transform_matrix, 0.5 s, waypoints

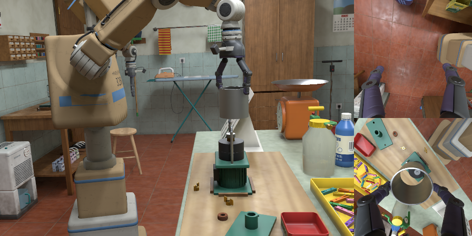R 450 -307 339, 0 -1 -100, -50 86 -1, 84, tips 0 -53 146, 0 47 147. L 166 714 232, 0 0 -100, 0 -100 0, 126, tips 0 75 146, 0 -74 147. Base. Camera 117 -1365 470, 14 97 -19, 99 -15 -5
right matrix: -0.864 -0.503 0.002 0.450 -0.503 0.864 -0.008 -0.307 0.002 -0.008 -1.000 0.339; gripper: 0.084; thumb: 0.000 -0.053 0.146; index: 0.000 0.047 0.147
left matrix: 1.000 0.001 -0.001 0.166 0.001 -1.000 -0.001 0.714 -0.001 0.001 -1.000 0.232; gripper: 0.126; thumb: 0.000 0.075 0.146; index: 0.000 -0.074 0.147
base: 0.000 0.000 0.000

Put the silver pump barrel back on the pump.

right matrix: -0.864 -0.504 0.002 0.446 -0.504 0.864 -0.006 -0.288 0.001 -0.007 -1.000 0.289; gripper: 0.070; thumb: 0.000 -0.037 0.146; index: 0.000 0.025 0.145
left matrix: 1.000 0.001 0.000 0.166 0.001 -1.000 0.000 0.714 0.000 0.000 -1.000 0.231
base: 0.000 0.001 0.001
